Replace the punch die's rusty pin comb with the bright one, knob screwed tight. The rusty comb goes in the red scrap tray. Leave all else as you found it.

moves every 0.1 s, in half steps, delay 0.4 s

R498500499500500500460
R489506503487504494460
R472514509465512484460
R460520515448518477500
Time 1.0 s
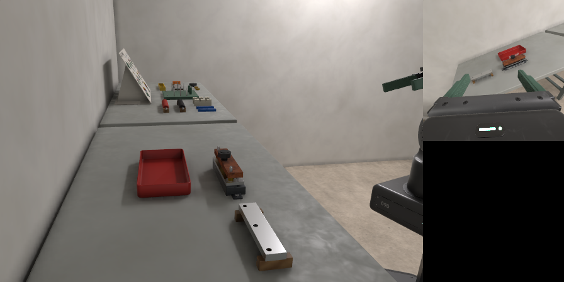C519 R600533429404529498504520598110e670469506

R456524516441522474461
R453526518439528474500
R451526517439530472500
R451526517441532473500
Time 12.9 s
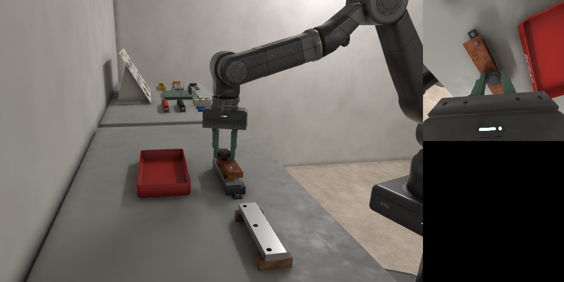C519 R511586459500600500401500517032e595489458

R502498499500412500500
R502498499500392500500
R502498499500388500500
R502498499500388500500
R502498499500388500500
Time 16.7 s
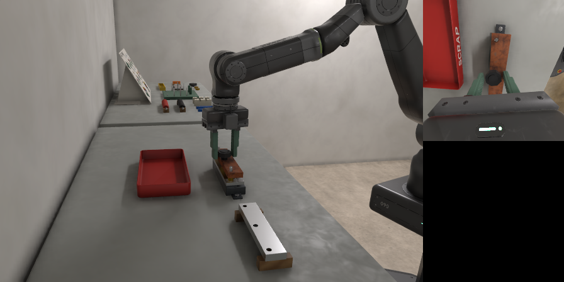C519 R511586459500600500599500515043e595489458

R502498499500604500500
R502498501500604500500
R502498501500606500500
R502498501500606500500
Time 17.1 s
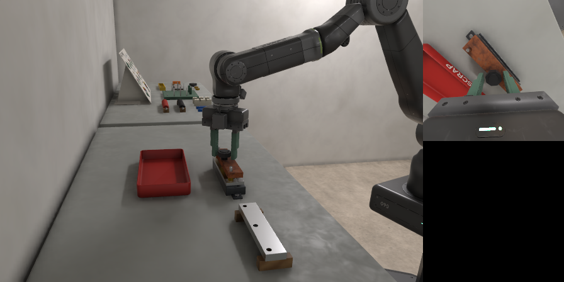C519 R511586459500600500580500440043e595489458

R502498499502604501500
R502498499502604501500
R502498499500604500500
R502498501500604500500
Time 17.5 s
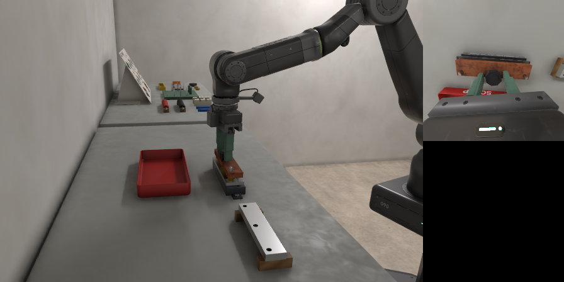C519 R511586459500600499514499401043e595489458

R502498501500606500500
R502498501500606500500
R502498501500604500500
R502498499502604501500
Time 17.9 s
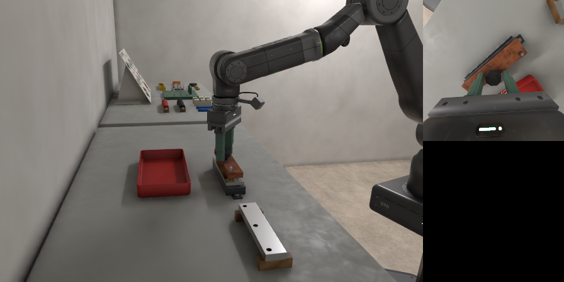C519 R511586459500600500440500420043e595489458

R502498499502604501500
R502498499500598500500
R502498501500562500500
hold
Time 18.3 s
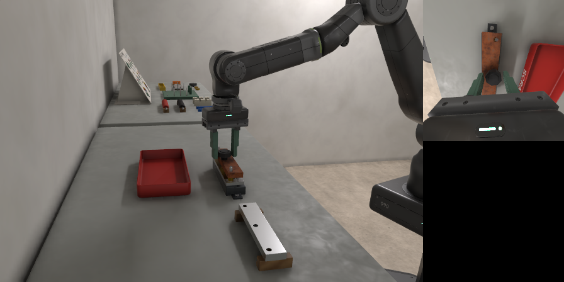C519 R511586459501600499401501486043e595489458

hold
R502500499499500502477
hold
hold
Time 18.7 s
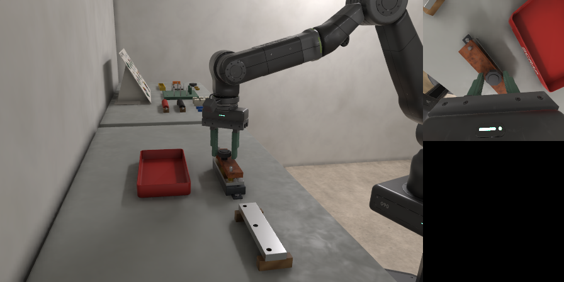C519 R511586459501600500409501541043e595489458

hold
hold
hold
R502498501500492500500
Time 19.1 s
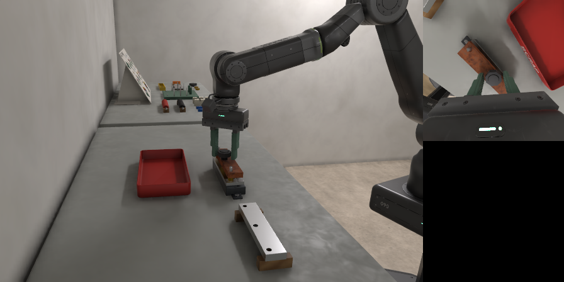C519 R511586459500600499409500541043e595489458

R502498501500452500500
R502498501500412500500
R502498501500392500500
R502498499500388500500
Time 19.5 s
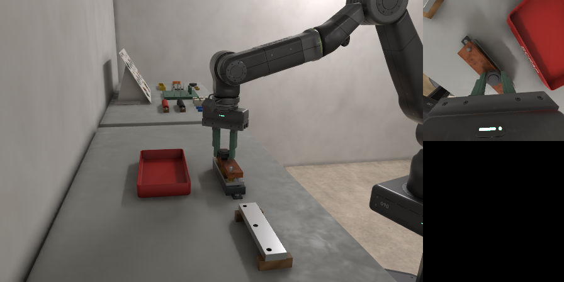C519 R511586459500600499408500539032e595489458

R502498499500388500500
R502498501500388500500
R502498501500388500500
R502498501500390500500
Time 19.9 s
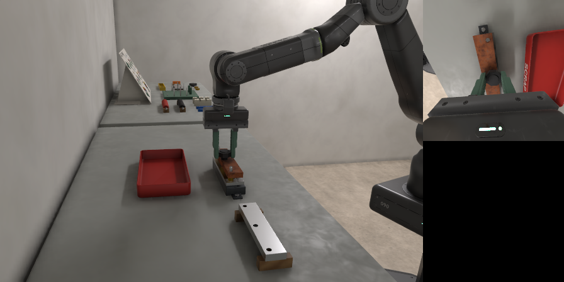C519 R511586459500600500406500467032e595489458

R502498501500388500500
R502498499498388499500
R502498499498388499500
R502498499498388499500
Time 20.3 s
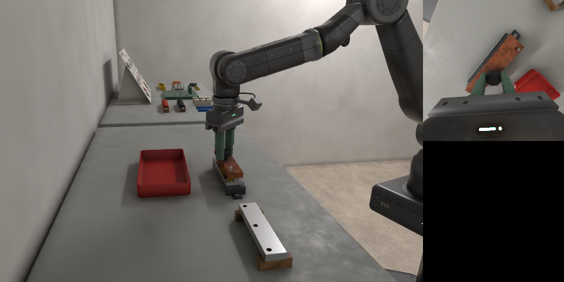C519 R511586459500600500461500408032e595489458

R502498501498388499500
R502498501498388499500
R502498501498388499500
R502498499498388499500
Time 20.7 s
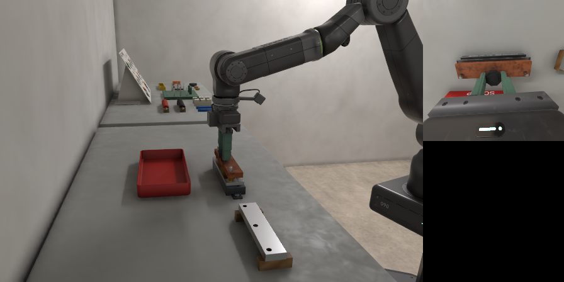C519 R511586459500600500542500409032e595489458

R502498499498388499500
R502498499499388498500
R502498499499388498500
R502498501499388498500
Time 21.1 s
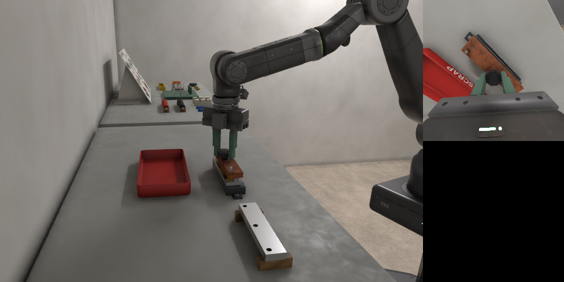C519 R511586459500600500596500471032e596489458

R502498501499388498500
R502498501501392498500
R502498501500406500500
R502498499500426500511
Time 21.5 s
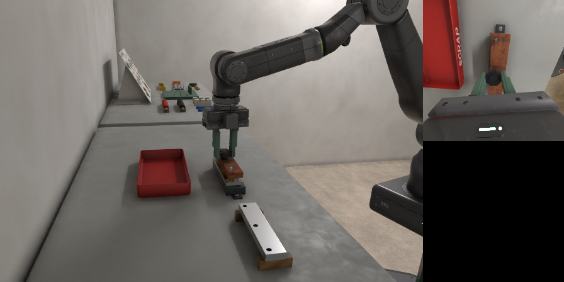C519 R511586459500600500586500552032e596489458

R502498499500458500500
hold
R502498501500498500500
R502498501500506500500
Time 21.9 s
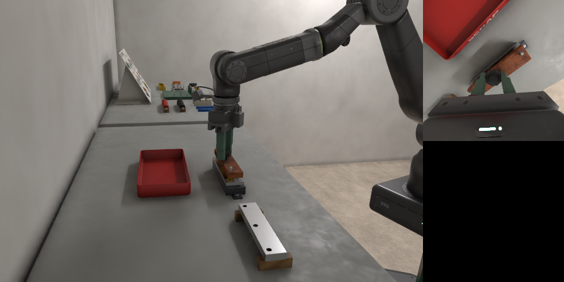C519 R511586459500600500533500595032e596489458

R502498501500544500500
R502498499500584500500
R502498499500602500500
R502498499500604500500
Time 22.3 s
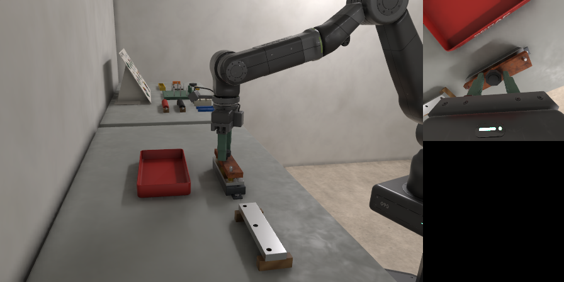C519 R511586459500600500528500596043e595489458

R502498501501604498500
R502498501501604498500
R502498501502604501500
R502498499502604501500
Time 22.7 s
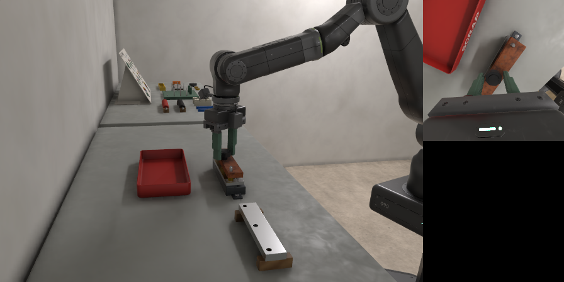C519 R511586459500600499583501556043e595489458

R502498499500604500500
R502498501500606500500
R502498501500606500500
R502498499502604501500
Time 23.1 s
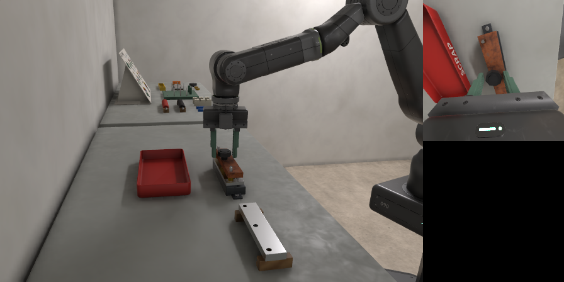C519 R511586459500600500598500481043e595489458

R502498499502604501500
R502498499500604500500
R502498501500604500500
R502498501500606500500
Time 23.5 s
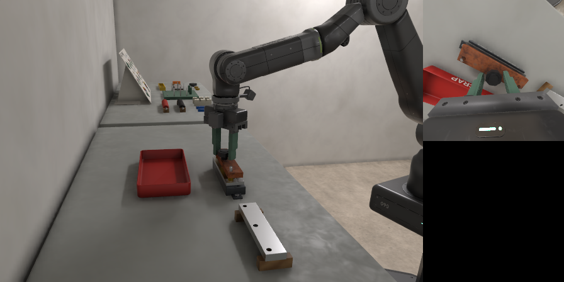C519 R511586459500600500556500417043e595489458

R502498501500606500500
R502498501500604500500
R502498499500604500500
R502498499502604501500
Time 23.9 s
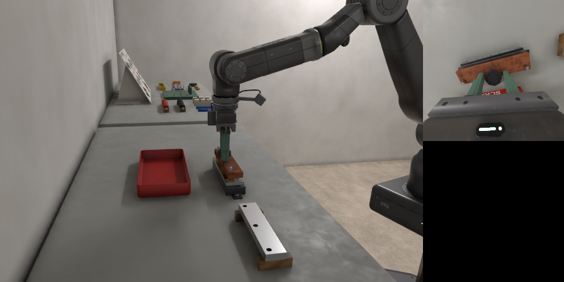C519 R511586459500600500481500402043e595489458

R502498499502604501500
R502498499500604500500
R502498501500606500500
R502498501500598500500
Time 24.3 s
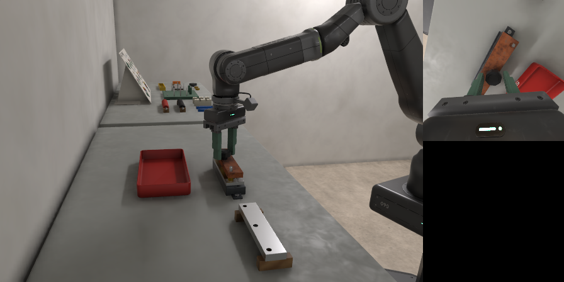C519 R511585459500600500417500444043e595489458

R502500501500560500500
R502498501502522501500
R502498499
R502498499499500502477
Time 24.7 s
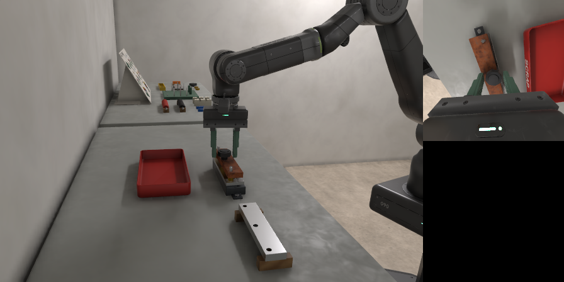C519 R511585459501600499401501517043e595489458

hold
hold
hold
hold
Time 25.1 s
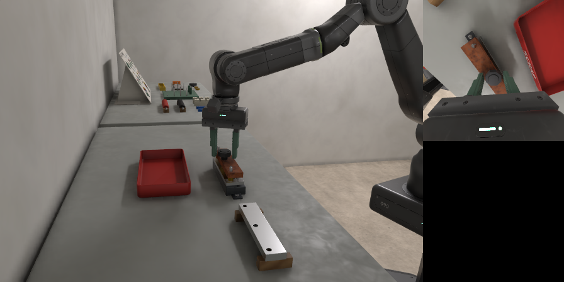C519 R511586459500600500404500527043e595489458

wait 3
R502498499500452500500
R502498499500406500500
R502498499500390500500
R502498499500390500500
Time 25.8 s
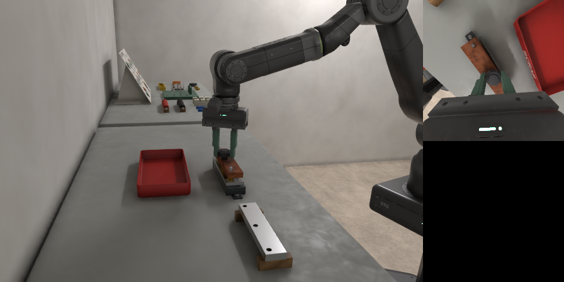C519 R511586459500600500404500527032e596489458

R502498499500388500500
R502498499500388500500
R502498499500388500500
R502498499498388499500
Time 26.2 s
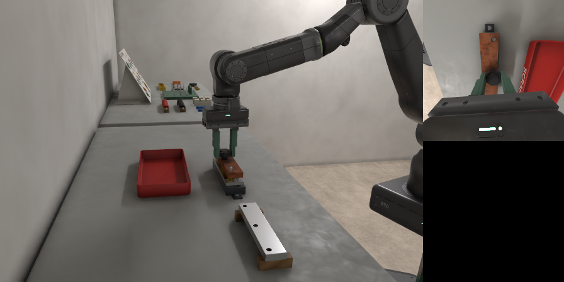C519 R511585459500600500412500453032e596489458

R502498499498388499500
R502498499500388500500
R502498499500388500500
R504498499498388499500
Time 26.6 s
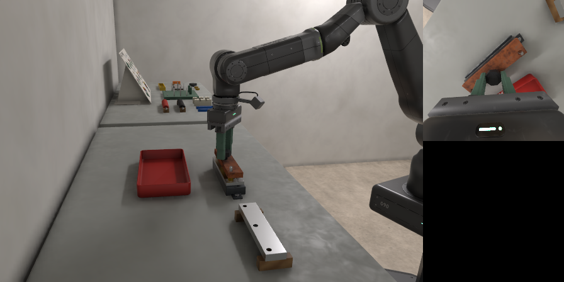C519 R511585459500600500476500403032e596489458

R504498501498388499500
R504498501500388500500
R502498501500388500500
R502498499499388498500
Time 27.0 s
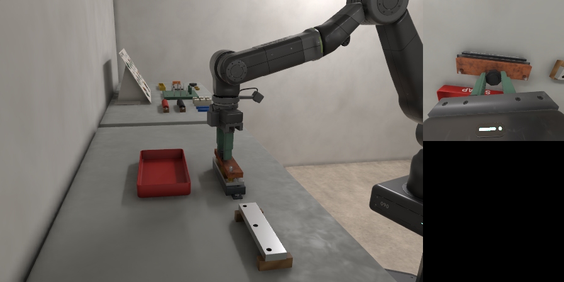C519 R511585459500600500556500417032e596489458

R502498501500388500500
R502498501500388500500
R502498501501388498500
R502498501501388498500
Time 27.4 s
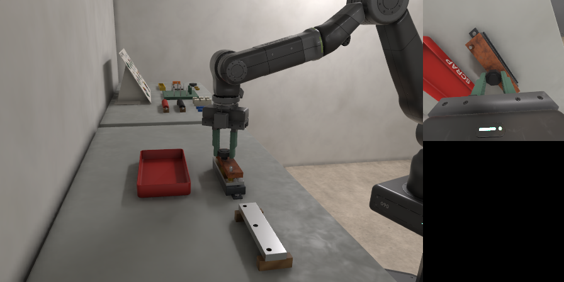C519 R511585459500600500599500486032e596489458

R502498501500388500500
R502498501500392500500
R502498501501406498500
R502498501500426500511
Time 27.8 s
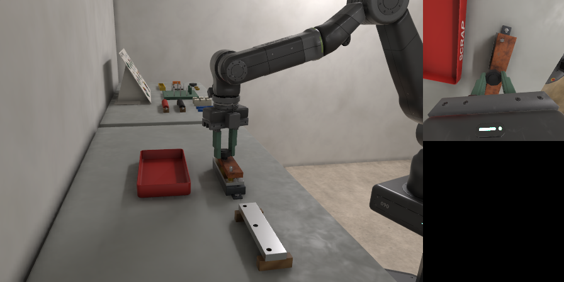C519 R511585459500600500577500564032e596489458

R502498501500458500500
R502498501501486498500
hold
R502498499500500500500
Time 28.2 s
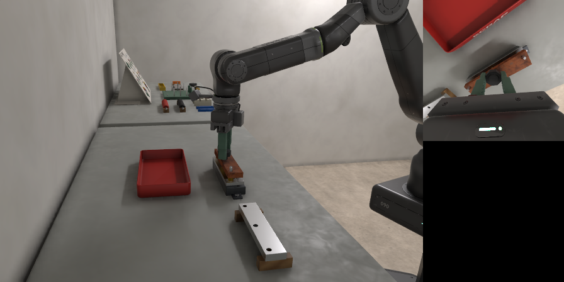C519 R511585459500600500518501598032e596489458

R502498499
R502498499500506500500
R502498501500544500500
R502498501500584500500
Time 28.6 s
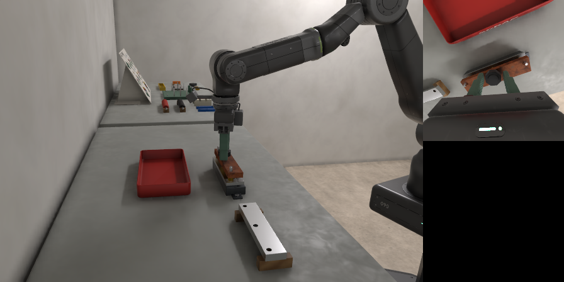C519 R511585459500600500511500599043e596489458

R502498501500602500500
R502498499500604500500
R502500499502604501500
R502498499502604501500
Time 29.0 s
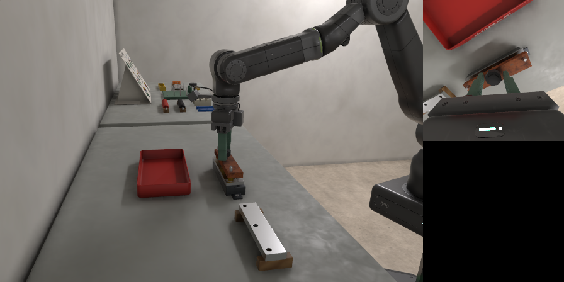C519 R511585459500600500542500591043e595489458

R502498499500604500500
R502498501500604500500
R502498501500604500500
R502498501500606500500
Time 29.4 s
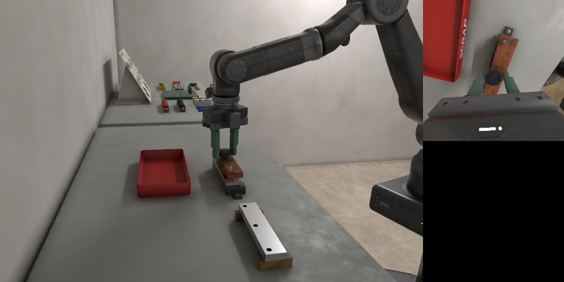C519 R511585459500600500594500535043e596489458

R502498501500606500500
R502498499500604500500
R502498499500604500500
R502498499501604498500
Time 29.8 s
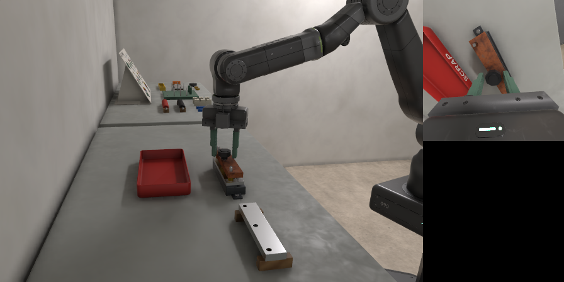C519 R511585459500600499591500459043e596489458

R502498501501604498500
R502500501502604501500
R502498501502606501500
R502498499500606500500
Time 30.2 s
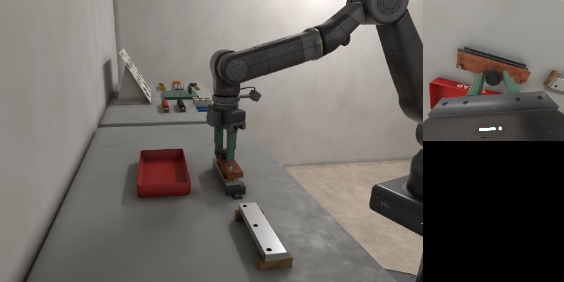C519 R511585459500600499535499406043e596489458

R502498499500604500500
R502498501500604500500
R502498501502604501500
R502498501502604501500
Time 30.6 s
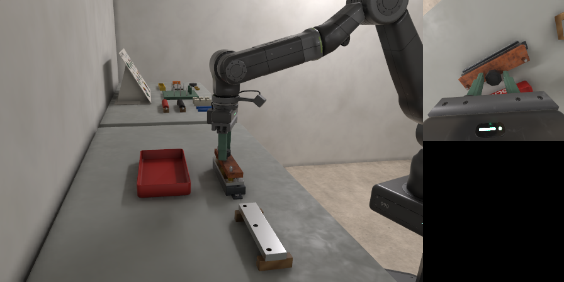C519 R511585459500600500458500409043e595489458

R502498499500604500500
R502498499499598502500
R502498499500562500500
R502498499500522500500
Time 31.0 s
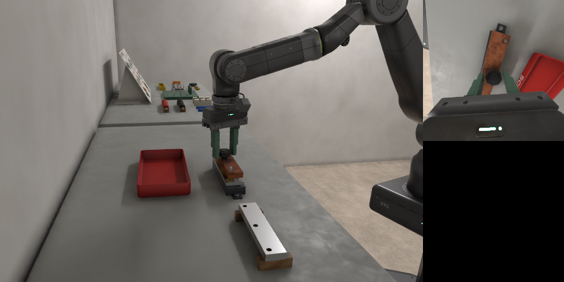C519 R511585459500600500407500464043e595489458

hold
R502498501500500500477
hold
hold
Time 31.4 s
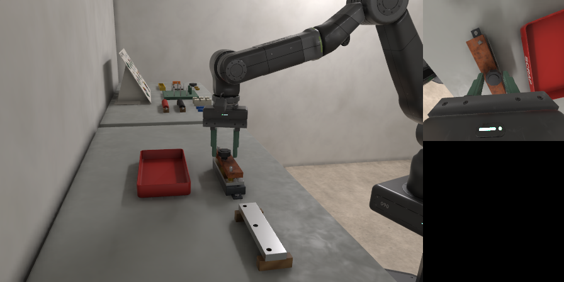C519 R511585459501600499401501511043e595489458

hold
hold
hold
R502498499499492502500
R502498499499454502500
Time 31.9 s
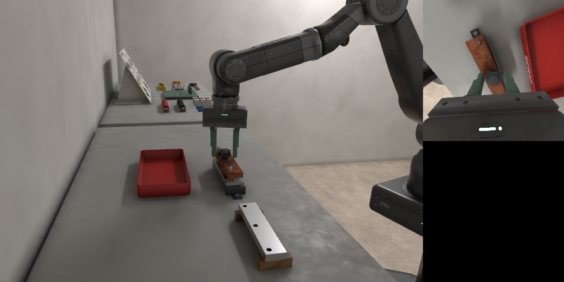C519 R511585459501600499401501511033e595489458

R502498499500412500500
R502498499500392500500
R502498499499388502500
R502498499499388502500
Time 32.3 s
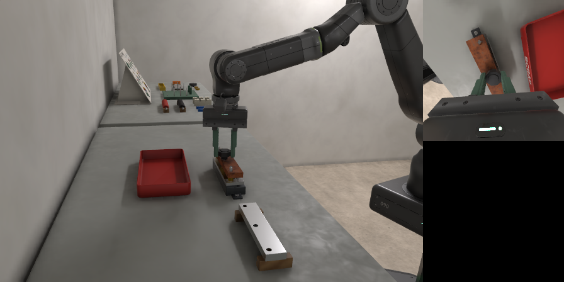C519 R511585459500600499400500497032e595489458

R502498499498388499500
R502498499498388499500
R502498499498388501500
R502498499498388499500
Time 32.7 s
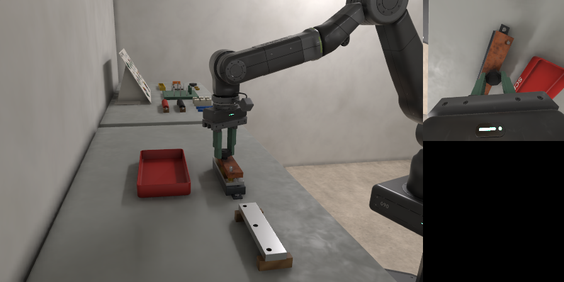C519 R511585459500600500434500425032e595489458

R502498499498388499500
R502498499498388499500
R502498499498388499500
R502498501498388499500
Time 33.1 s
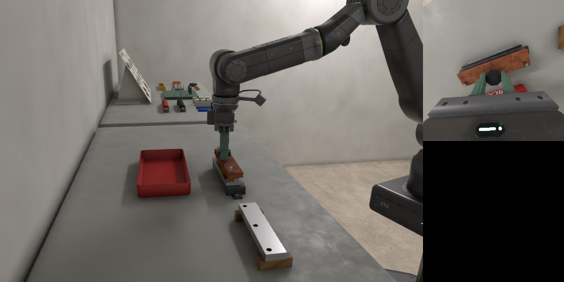C519 R511585459500600500512500401032e596489457

R502498501499388498500
R502498501499388498500
R502498501499388498500
R502498501499388498500
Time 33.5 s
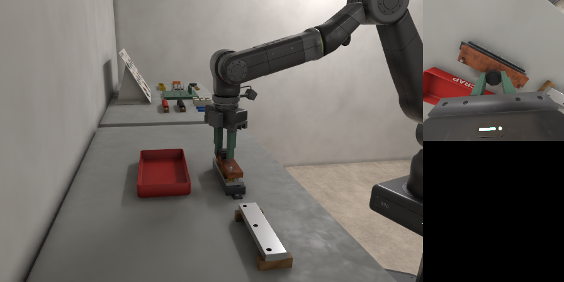C519 R511585459499600500582501443032e596489457

R502498501499388498500
R502498501499388498500
R502498501501392498500
R502498501501406498500
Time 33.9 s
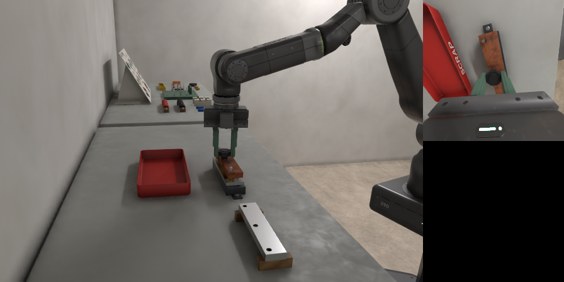C519 R511585459499600500597501523032e596489458

R502498501501426498511
R502498501501458498500
hold
R502498501501498498500
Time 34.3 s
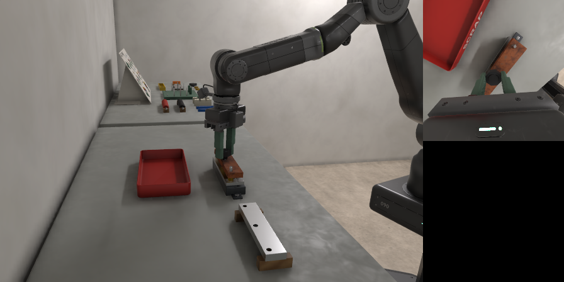C519 R511585459500600500553501585032e596489458

hold
hold
R502500499500544500500
R502500499500588500500
